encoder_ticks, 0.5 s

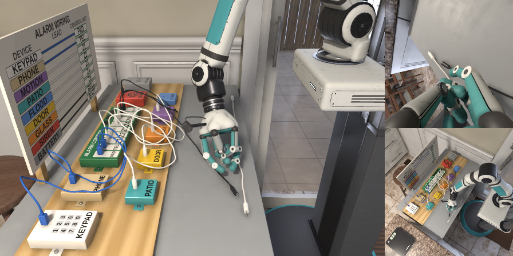R joints -19 37 123 66 42 66, 402 284 890, -21 57 -79, -33 -81 -49, 22, tips 0 32 88, 14 -5 146, -6 -9 126, -9 12 147, 18 4 103. Torso joints 734. Base. Camera 459 944 1377, 4 -87 -49, -100 -4 -1
1828,2473,3446,2794,2529,2801,22,0,32,88,14,-5,146,-6,-9,126,-9,12,147,18,4,103,734,0,0,2048

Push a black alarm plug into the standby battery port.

1803,2516,3426,2838,2518,2769,26,0,28,100,14,-5,146,-12,-17,112,-9,12,147,20,6,93,734,0,0,2048
